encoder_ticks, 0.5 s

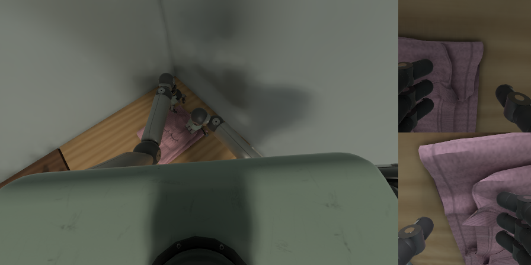R joints 9 7 -37 97 -23 -82 -64, 489 -13 57, 31 6 -95, -55 83 -12, 64, tips 0 -42 145, 23 40 146, 0 40 146, -23 40 146. L joints 26 -9 -7 68 1 -88 135, 629 92 72, 10 -10 -99, 58 -80 14, 64, tips 0 41 145, 23 -40 147, 0 -40 147, -23 -40 147. Torso joints 864. Base. Head -4 66. Camera 115 -5 787, 40 -3 -91, -7 -100 0
2149,2132,1629,3147,1789,1114,1320,64,0,-42,145,23,40,146,0,40,146,-23,40,146,2344,1948,1969,2822,2055,1043,3589,64,0,41,145,23,-40,147,0,-40,147,-23,-40,147,864,0,0,2048,2002,2798

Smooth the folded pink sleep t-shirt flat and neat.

2158,2147,1602,3116,1805,1151,1332,63,0,-42,145,23,40,146,0,40,146,-23,39,146,2365,1951,1982,2721,2012,1125,3621,64,0,42,145,23,-39,147,0,-40,146,-23,-40,147,864,0,0,2048,2001,2798
